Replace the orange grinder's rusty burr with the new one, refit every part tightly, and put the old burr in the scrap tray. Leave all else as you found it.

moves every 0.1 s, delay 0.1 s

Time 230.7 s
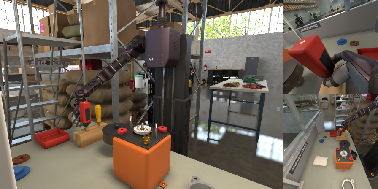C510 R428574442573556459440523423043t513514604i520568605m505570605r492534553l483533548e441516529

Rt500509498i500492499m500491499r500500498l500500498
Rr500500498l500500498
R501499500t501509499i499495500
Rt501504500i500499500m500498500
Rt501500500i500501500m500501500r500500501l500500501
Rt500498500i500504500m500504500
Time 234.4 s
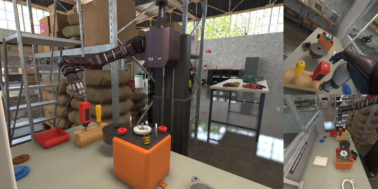C510 R424538446513599503562494421066t512500604i520579605m505579605r492533555l482533550e427492522

R516498493498486508500e498495492
R507499497499495503500e499497497
hold
hold
hold
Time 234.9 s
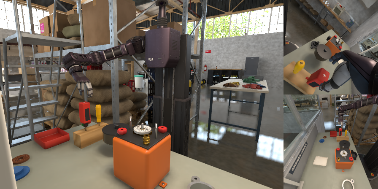C510 R431538442500600500578500438066t512500604i520579605m505579605r492533555l482533550e425490519

Rt500499500i499501500r500500501
Rt500496500i499505500m499503500r499499512l500499504
Rt500492499i498508499m499507500r498509533l501501522
Rt500491499i498508499m498509500r498534544l497520538
Rm499508500r498554533l493549532
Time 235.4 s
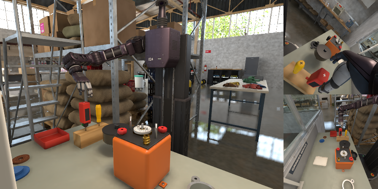C510 R431538442500600500578500438078t512494604i519585605m505584605r491535580l484531565e425490519

Rr500542514l492550514
Rr500524501l496534497
Rr500511498l500514495
R501500500t500505501i500495501m500494500r500498498l502497501
R501503501i500494501m500499500r500497499l502499501
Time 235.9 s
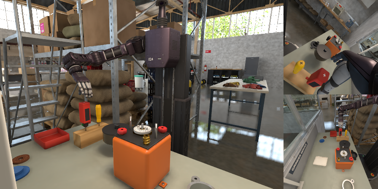C510 R431538442500600500578500438081t512490603i518589604m504590605r490588603l475586587e425490519

R501506501t500508502i500495501m500496500r500494499l501496502
R501505501t500506500i500495500m500495500r500495500l500497501
Rm500495500r500495500l500498501
Rt500503500i500496500m500495500l500498501
Rt500502500m500495500
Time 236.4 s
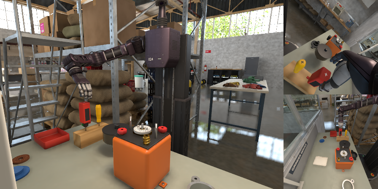C510 R431540443500600500578500438069t512500604i517579605m504582605r490579602l477580590e426491519

Rt500504500m500499500
Rt500501500m500498500
Rt500503500i500498500
Rt500499500i500499500
R501502499500499500500t501500500i500501500r500499500l500499500
R501514497500497500500t500499500i500500499m500499500
R501527495500495500500i500499500
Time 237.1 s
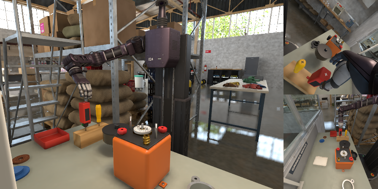C510 R431540443500600500578500438063t513502605i517577606m504578605r490578602l477578590e426491519

R500532495500495500500i500499500l500499501
R500533497500496500500
R501529499l500499500
R502524500500499501500l500501500
R502513500
